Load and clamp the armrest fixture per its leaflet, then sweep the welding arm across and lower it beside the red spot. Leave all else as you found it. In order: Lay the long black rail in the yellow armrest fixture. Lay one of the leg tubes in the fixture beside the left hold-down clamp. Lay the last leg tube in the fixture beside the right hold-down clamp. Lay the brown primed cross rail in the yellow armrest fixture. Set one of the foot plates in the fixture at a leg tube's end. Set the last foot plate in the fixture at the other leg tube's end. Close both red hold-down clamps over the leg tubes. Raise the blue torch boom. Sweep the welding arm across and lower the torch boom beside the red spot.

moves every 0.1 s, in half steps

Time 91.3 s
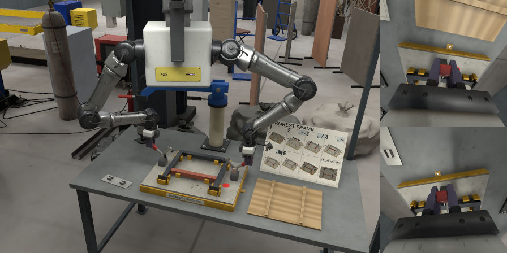C528 R445750670493600503532500595018e375689634 L573750626507600497468500405018e629646624

R556458484503500506500 L451458517498500495500
R556468484502500505500 L452470515497500492500
R553478485502500505500 L454478515497500492500
R548486486502500505500e549524492 L459486515498500495500
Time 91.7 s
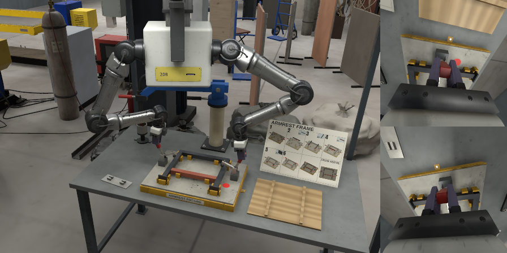C528 R452745667485599505532500595018e384694634 L566744629514599496468500405018e626651623

R545490487501500503500 L461490514498502495500
R539496489501500503500 L467494512499500497500
R531498491501500503500 L470498509499500497500
R523502494501502503500 L478500507499500497500
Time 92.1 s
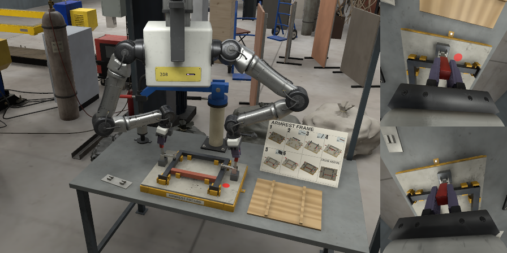C528 R460743665481598506532500595018e392698633 L558743631518598494468500405018e621658621

R518502496 L487502504499500497500
R509504500500500500500 L496502503
hold
hold
R502504501500500500529 L497502501500500500529
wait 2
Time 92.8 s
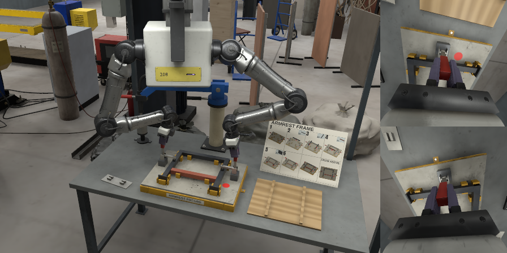C528 R462743664480598507532500595018e394698633 L557743632519598493468500405018e620661621

hold
hold
hold
hold
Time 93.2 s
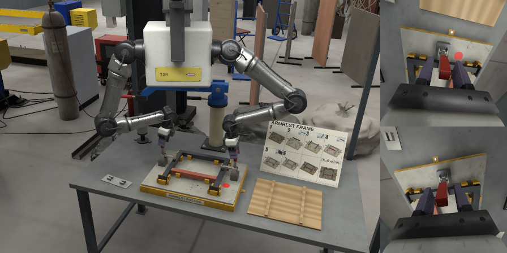C528 R462743664480598507532500595047e395699633 L557743632519598493468500405046e620661621

hold
R497498501 L502500501
R487496504 L511498497
R473492509 L522494493
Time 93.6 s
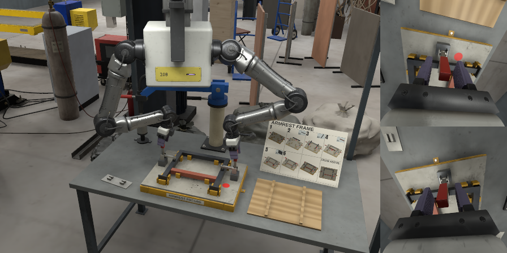C528 R461743665480598507532500595047e394698633 L558743632519598493468500405047e620660621

R452486518501500498500 L539486486
R434480527499500497509e438474506 L555478481501500503509
R415480537498500495500e421462509 L568470477503500508500
R408482543497500492500e409450514 L574462475506500514500
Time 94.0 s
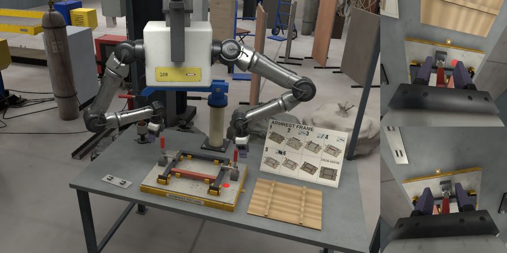C528 R446739671483598506532500595052e382693634 L570738627516599495468500405047e628648624

R403484549497502489500e402438524 L568462477507500517500
R402486551497502489500e396424545 L557464480504500518500
R399486552497500489500e393408559 L541474485503500515500
R396484552497500489500e399398556 L527482491503500511500
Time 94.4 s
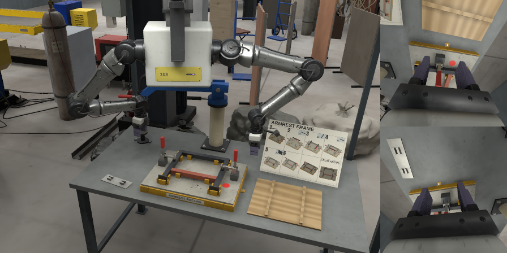C528 R426736681491599504533499595056e360678643 L581731624504600499468500405056e635628634

R397484551497500489500e410392548 L512494495
R398484549497500489500e423390539 L504498497
R399484552495500488500e436392528
R399484552495500488500e449396525
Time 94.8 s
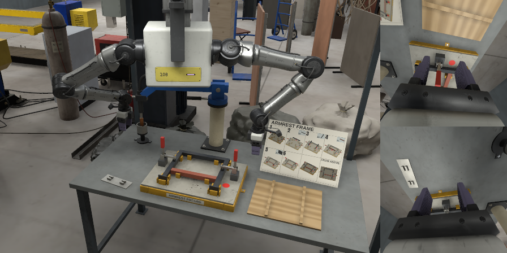C528 R405733692499600501533500594056e344655651 L582730623503600499468500405056e636626636

R401484552497500489500e459404519
R402484551497500489500e469418509
R409486545497500489500
R422488538497500492500
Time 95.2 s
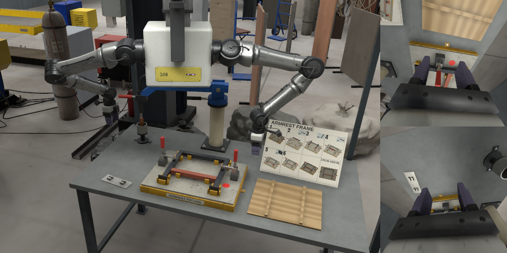C528 R385730702506600498533500594056e337638653 L582730623503600499468500405056e636626636

R442492529498500495500
R464496517
R482498509499500497500
hold
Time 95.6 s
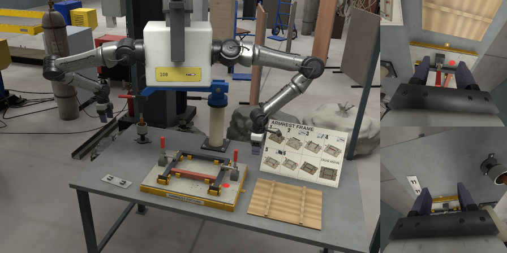C528 R379729705508600497533500594056e336634654 L582730623503600499468500405056e636626636

hold
hold
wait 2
R501492498e501494498 L500492500e501492498
R501478498e501480498 L500478500e501476498
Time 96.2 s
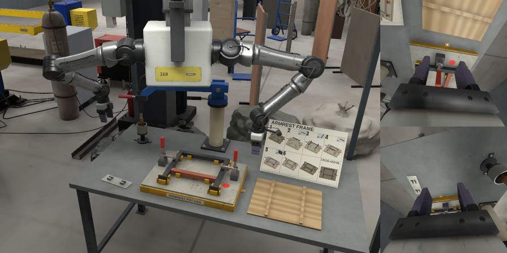C528 R379727705509600497533500594056e336633653 L582729623503600499468500405056e636625636

R500462500e500462500 L501462498e500462500
R499450502e499452502 L500450500e501452503
R500448500e498450499 L500448500e502450505
R500448500e498452499 L500450500e502452505
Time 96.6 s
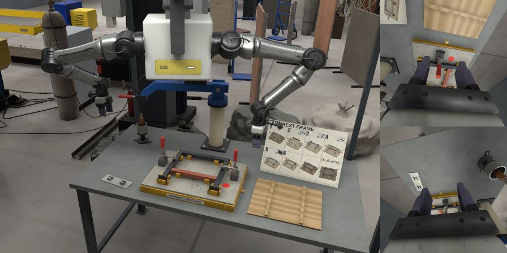C528 R379717705509600497533500594056e335624653 L582719623503600499468500405056e636616636

R500458500e500458500 L502458501e499458502
R500460500e502458501 L500460500e500458500
R500456500e500456500 L500456500e501454498
R500458500e500458500 L501458498e499458497
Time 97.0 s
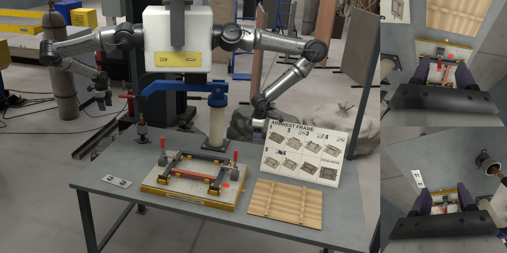C528 R379709705509600497533500594056e335615653 L582711623503600499468500405056e636607636

R500460500e500460500 L501460498e500460500
R500464500e502462501 L501464503e498462499
R499472502e504468502 L500472500e497468492
R500486500 L500486500
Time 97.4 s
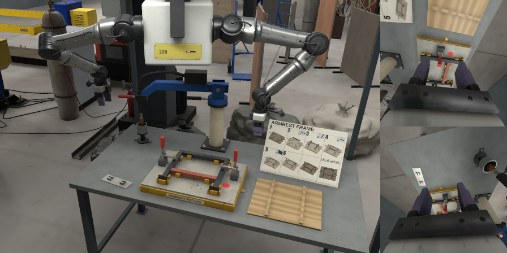C528 R378702705509600497533500594056e336607653 L582704623503600499468500405056e636599636

hold
hold
hold
hold
hold
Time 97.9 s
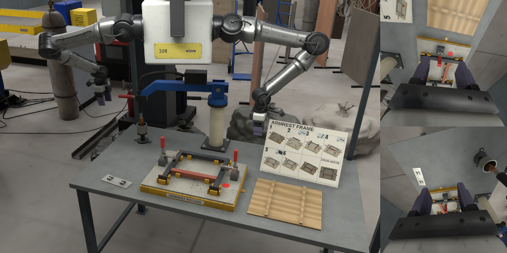C528 R379702705509600497533500594056e336607654 L582704623503600499468500405056e636599635

B494502502
R500500500 B485505507
B473509512
B463513517
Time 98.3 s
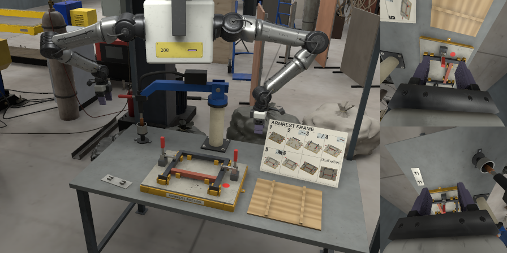C528 R379702708509600497531500595056e338607656 L584704630503600499469500405056e638599643

B453516520
L501500503 B446520524
B440523527
B437525528
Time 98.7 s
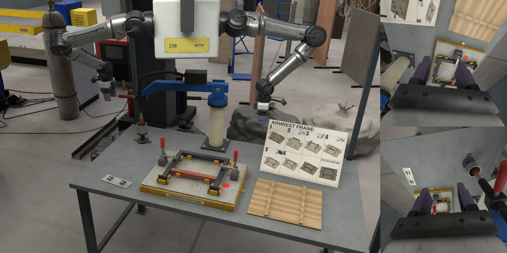C528 R384702723509600498525500597056e346607668 L593704658503600499476500403056e646599675

B436527529
B438529529
B441529528
B445528526
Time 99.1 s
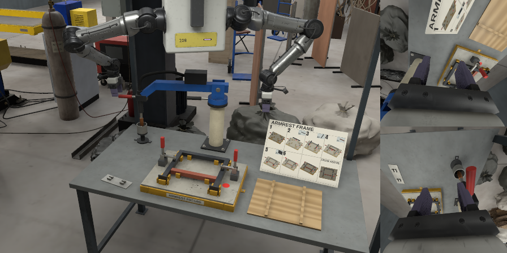C528 R390702741509600499517500599056e356607683 L604704694503600500484500401056e655599714

B451525523
B459522519
B469518515
B479513511
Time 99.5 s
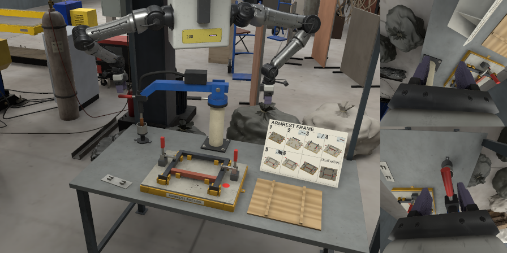C528 R395702753509600499511500599056e364607693 L611704719503600500490500401056e661599742

B489507506
hold
hold
hold
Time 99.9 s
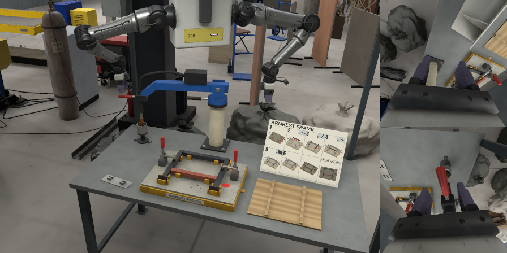C528 R395702755509600499510500600056e366607695 L612704722503600500491500400056e662599747

hold
hold
R500510500
R502522501
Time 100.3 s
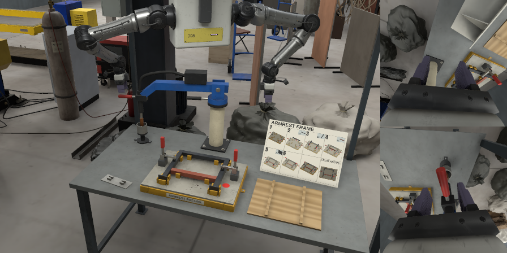C528 R395703755509600499510500600056e366607695 L612704722503600500491500400056e662599747

R504536500
R505546498
R504548497
R503544499
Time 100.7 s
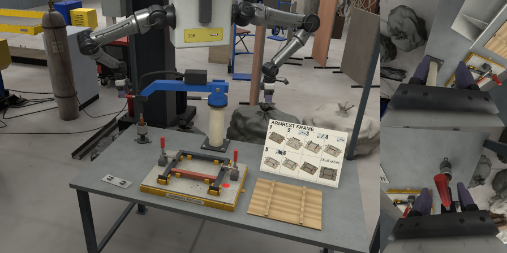C528 R396712755509600499510500600056e368614696 L612704722503600500491500400056e662599747

R502534501
R503524499
R503514499
R500504500
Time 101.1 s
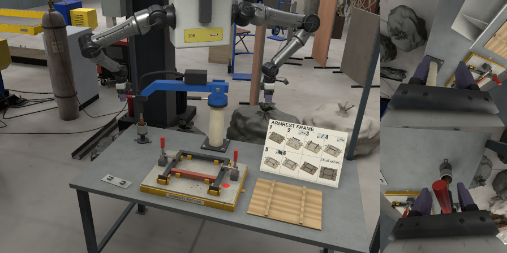C528 R397717755509600499510500600056e369618697 L612704722503600500491500400056e662599747

hold
R500498500499500502460
R500500500500500500460
R500500500500500500460
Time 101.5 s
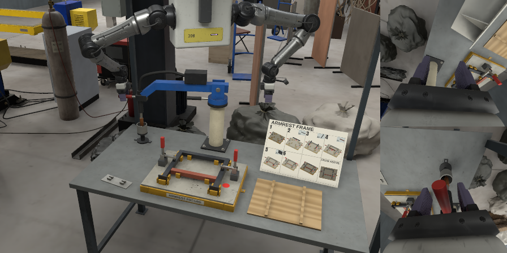C528 R397716755509600499510500600056e369618697 L612704722503600500491500400056e662599747

hold
hold
R502500501500500500460
R500500500500500500463
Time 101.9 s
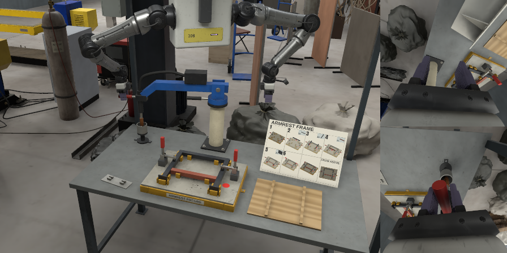C528 R397716755509600499510500600024e369618697 L612704722503600500491500400056e662599747

hold
hold
hold
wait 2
R496478503500500504500
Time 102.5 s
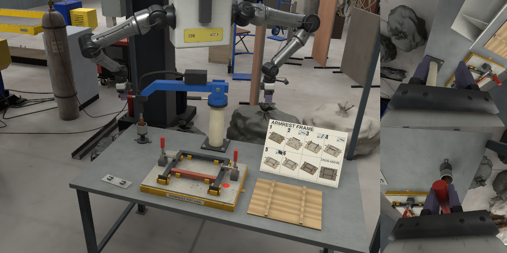C528 R397716755509600499510500600022e369618697 L612704722503600500491500400056e662599747

R494454503502500510500
R491428500502500514500
R491420491503498515500
R492430458503492513500
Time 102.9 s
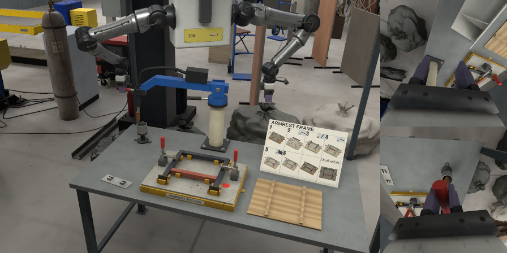C528 R395702754498600500509500600022e366609695 L612704723503600500491500400056e662599747

R493452422501484507500
R497476393499480502500
R501492384498478499500
R506498379498476499500
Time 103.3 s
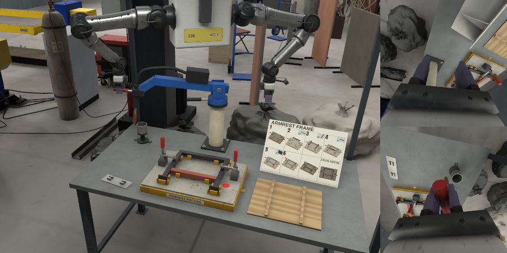C528 R394698732496600501495499600022e364591690 L612704722503600500491500400056e662599747

R510500379498476499500
R517500380496476500500
R521500380496476500500
R527500381496476498500
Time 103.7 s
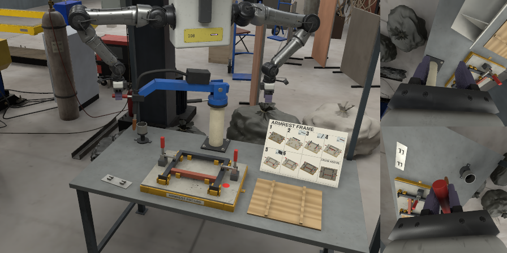C528 R397698708496600500478499598022e364581688 L612704723503600500491500400056e662599747

R532500381498476499500
R535500383498476499500
R541502386498476499500
R544502388496476498500
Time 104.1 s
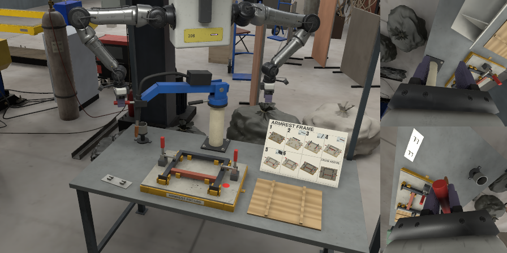C528 R405697684496600500462498593022e365581686 L612704722503600500491500400056e662599747

R550502391496476498500
R554502391496476498500
R559502395496476498500
R562502397498476499500
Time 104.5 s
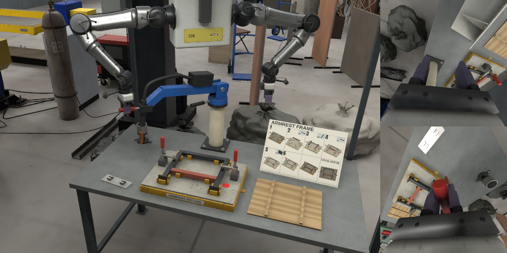C528 R415697665496600499449499586022e366590683 L612704722503600500491500400056e662599747

R567502400498476499500
R570502403498476499500e525574461
R574502405496476498500
R579502408496476498500
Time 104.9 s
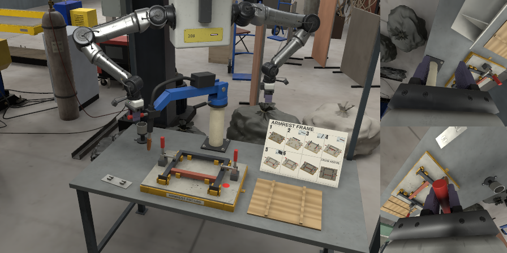C528 R431697643497600498434499575022e370605675 L612704723503600500491500400056e662599747

R582502412498476499500
R586502416498476499500
R589502420498476499500
R591502423498478499500
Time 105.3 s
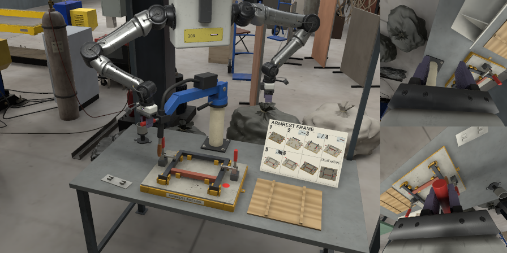C528 R447698628497600498423499564022e381620664 L612704723503600500491500400056e662599747

R594500427496478498500
R598500431496478498500
R601500435496478498500
R604500439496478498500
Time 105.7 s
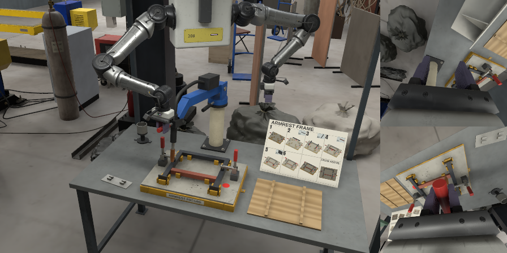C528 R469698612497600498413499549022e398631651 L612704723503600500491500400056e662599747

R605500444496478498500
R607498449496478498500
R611498451496478498500
R612498457496478498500
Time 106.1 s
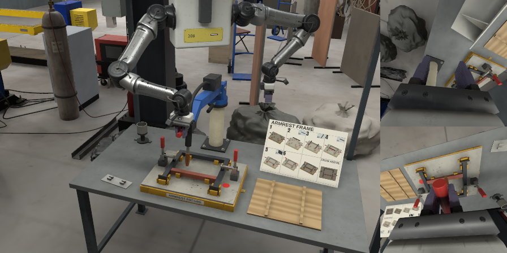C528 R492698602498600497406499533022e418636639 L612704723503600500491500400056e662599747

R612498461497478496500
R614496467497478496500
R617496470497478496500
R614498475499478497500
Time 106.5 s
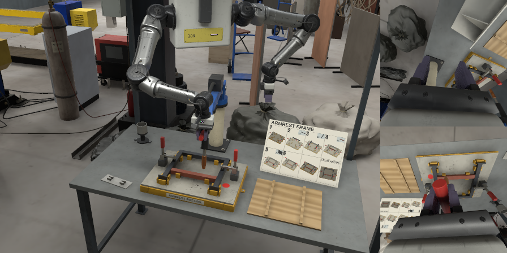C528 R515698596498600497401499517022e440638632 L612704723503600500491500400056e662599747

R604504482499480497500
R580522489504486497500
R555544494506490497500
R527562500511496497500
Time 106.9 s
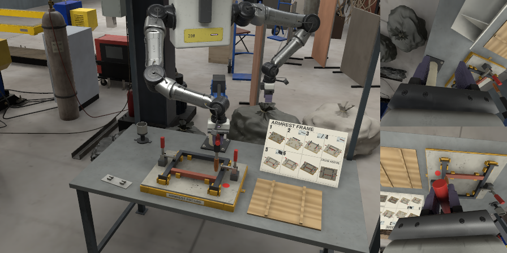C528 R531704594499600501400499507022e459638631 L612704723503600500491500400056e662599747

R512566502511498497500
R503558504508500497500
R503544504505500498500
R503524499
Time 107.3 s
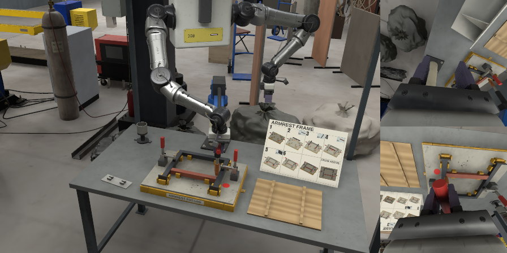C528 R531714596500600509400499506022e466642634 L612704723503600500491500400056e662599747

hold
R502502496
R502502496
hold
R502508496498500499500
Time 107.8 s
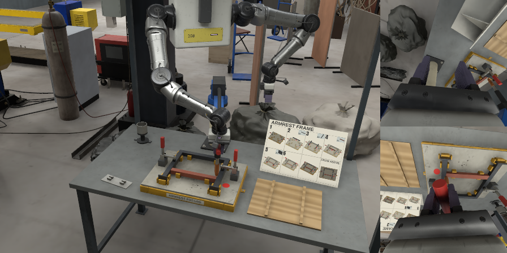C528 R531715596500600509400499506022e467642634 L612704723503600500491500400056e662599747

R504512497
R503512499498500499500
R504512497498500499521
hold
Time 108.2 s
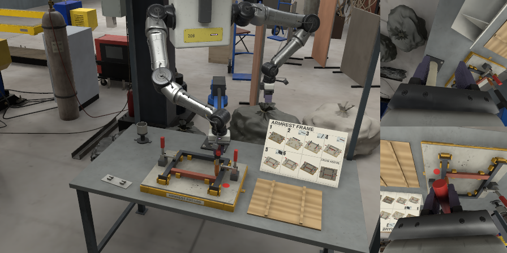C528 R531716596500600510400499506022e468642635 L612704723503600500491500400056e662599747

hold
hold
hold
R496502503
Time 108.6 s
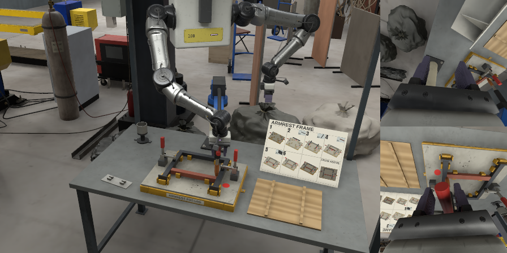C528 R532718596500600509400500506043e469643635 L612704723503600500491500400056e662599747

R497498501500500500514
R498488499
R499474497
R498454490
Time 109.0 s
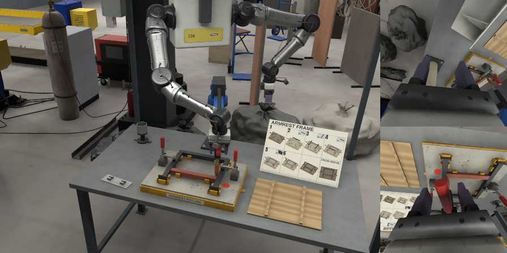C528 R532714595501600509400500506057e467642634 L612704722503600500491500400056e662599747

R498438483e481472477
R498428470
R497426458
R497432453500500500500
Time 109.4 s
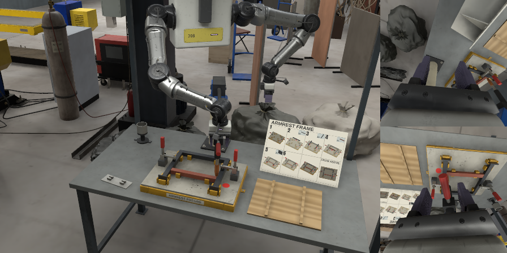C528 R531699588501600509400500506057e465636629 L612704722503600500491500400056e662599747

R498440456
R500454466
R500470478
R498486490
